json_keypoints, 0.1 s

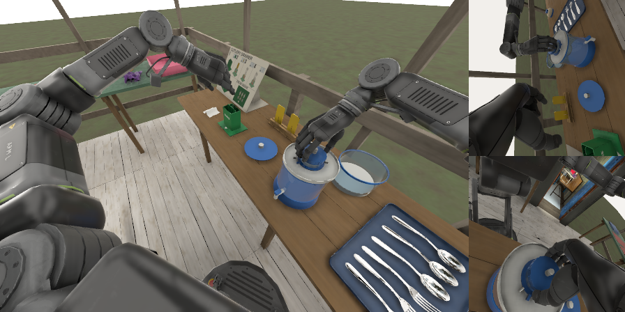R 489 -53 218, -1 0 -100, -69 73 0, 67, tips 15 7 125, 21 89 126, 4 90 125, -12 84 121, -27 86 109. L 549 288 332, 60 -3 -80, 4 100 0, 45, tips 15 -6 125, 15 -87 126, 6 -44 74, -10 -41 65, -22 -39 60. Base. Head 24 45. Camera 97 35 575, 60 29 -75, 40 -91 -2
{"right": {"points": [490.0, -53.2, 338.0, 519.3, -84.6, 217.8, 459.4, -21.5, 218.2], "thumb": [15.4, 7.1, 124.5], "index": [21.1, 88.7, 125.7], "middle": [4.0, 89.7, 125.1], "ring": [-12.4, 84.0, 121.3], "little": [-27.2, 86.1, 108.8]}, "left": {"points": [476.8, 291.8, 427.0, 550.7, 320.6, 331.4, 548.0, 256.1, 331.6], "thumb": [15.4, -5.9, 124.7], "index": [14.8, -87.2, 125.7], "middle": [6.2, -43.7, 73.9], "ring": [-9.8, -40.7, 65.4], "little": [-21.7, -38.6, 59.7]}, "base": [0.0, 0.0, 0.000], "head": [0.417, 0.786]}

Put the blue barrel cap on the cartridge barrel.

{"right": {"points": [490.8, -53.6, 325.0, 514.2, -81.1, 205.0, 464.6, -28.7, 205.0], "thumb": [16.0, 27.6, 123.2], "index": [20.3, 78.8, 125.6], "middle": [4.3, 81.7, 124.3], "ring": [-12.1, 81.8, 121.5], "little": [-27.1, 86.0, 108.8]}, "left": {"points": [476.8, 291.7, 426.9, 550.8, 320.6, 331.3, 548.0, 256.1, 331.5], "thumb": [15.4, -5.8, 124.7], "index": [14.8, -87.7, 125.7], "middle": [6.2, -43.8, 73.8], "ring": [-9.9, -40.8, 64.7], "little": [-21.5, -38.6, 59.7]}, "base": [-0.1, 0.1, 0.000]}
